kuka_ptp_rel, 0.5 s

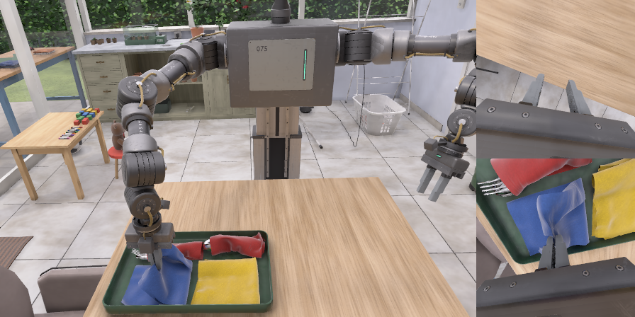R joints 84 25 -114 53 -65 12 -59, 633 -344 98, 0 0 -100, 0 100 0, 3. L joints 105 70 -124 114 -49 4 -128, 457 393 201, 18 -33 -93, -97 -19 -12, 41. Torso joints 798. Base. Camera 1267 -65 756, -88 -7 -48, -6 100 -4

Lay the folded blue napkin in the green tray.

R: PTP_REL {A1 -1.82, A2 0.82, A3 -1.42, A4 -3.66, A5 2.29, A6 1.30, A7 -3.43}
R: GRIP(3.3)
